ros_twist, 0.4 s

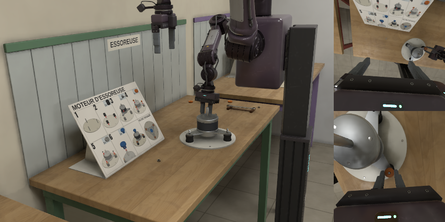R 314 -64 71, 3 15 -99, 97 -23 0, 26. L 343 295 452, 0 0 -100, 0 -100 0, 110. Base. Camera -227 1443 619, 42 -85 -31, -90 -44 -3

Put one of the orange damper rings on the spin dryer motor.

right_twist: {linear: {x: -0.001, y: 0.001, z: -0.029}, angular: {x: 0.00, y: 0.00, z: 0.00}}
right_gripper: {position: 0.022}
left_twist: {linear: {x: 0.000, y: 0.000, z: 0.000}, angular: {x: 0.00, y: 0.00, z: 0.00}}
left_gripper: {position: 0.110}
cmd_vel: {linear: {x: 0.000, y: 0.000}, angular: {z: 0.000}}
